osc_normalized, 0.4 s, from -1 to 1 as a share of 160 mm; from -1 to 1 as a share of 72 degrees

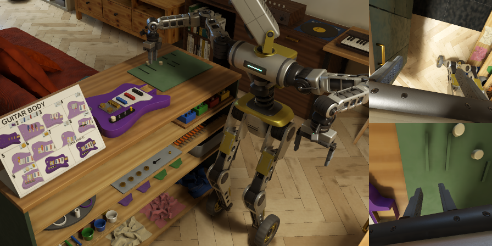R 86 -655 103, 1 0 -100, -99 -17 -1, 33. L 379 431 236, 0 0 -100, 0 -100 0, 110. Base. Camera 1570 802 1189, -63 -51 -59, -65 76 4

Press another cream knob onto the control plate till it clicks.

[-0.513, -0.235, -0.128, 0.003, 0.004, 0.024, 0.39, 0.000, 0.000, 0.000, 0.000, 0.000, 0.000, -1.00, 0.000, 0.000, 0.000]
